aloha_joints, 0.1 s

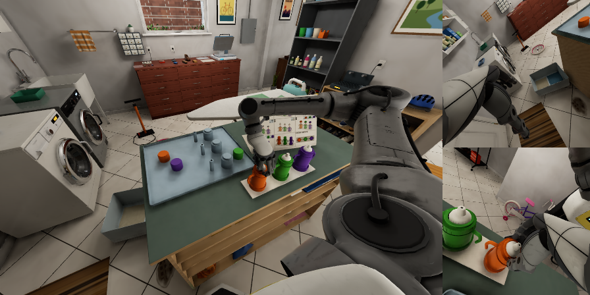R joints 65 81 -64 122 124 -104 -120, 417 -368 133, -1 -1 -100, -100 4 1, 47, tips 13 18 134, 25 82 135, 7 81 132, -11 44 72. L joints -14 72 41 134 77 -89 28, 423 526 250, 0 0 -100, -100 0 0, 104, tips 9 10 133, 25 -112 135, 6 -113 135, -11 -113 131. Torso joints 730. Base. Head -27 40. Camera 126 -35 579, 68 -35 -64, -45 -89 0
[-0.242, 1.260, 0.724, 2.338, 1.348, -1.559, 0.489, 1.00, 0.009, 0.010, 0.133, 0.025, -0.112, 0.135, 0.006, -0.113, 0.135, -0.011, -0.113, 0.131, 1.134, 1.420, -1.123, 2.125, 2.168, -1.822, -2.098, 0.45, 0.013, 0.018, 0.134, 0.025, 0.082, 0.135, 0.007, 0.081, 0.132, -0.011, 0.044, 0.072, 0.730, 0.000, 0.000, 0.000, -0.472, 0.699]

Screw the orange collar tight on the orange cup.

[-0.237, 1.268, 0.718, 2.338, 1.350, -1.559, 0.497, 1.00, 0.009, 0.010, 0.133, 0.025, -0.112, 0.135, 0.006, -0.113, 0.135, -0.011, -0.113, 0.131, 1.078, 1.475, -1.113, 2.085, 2.216, -1.658, -1.926, 0.44, 0.013, 0.020, 0.134, 0.025, 0.082, 0.136, 0.007, 0.082, 0.136, -0.011, 0.043, 0.071, 0.729, 0.000, 0.000, 0.000, -0.471, 0.699]
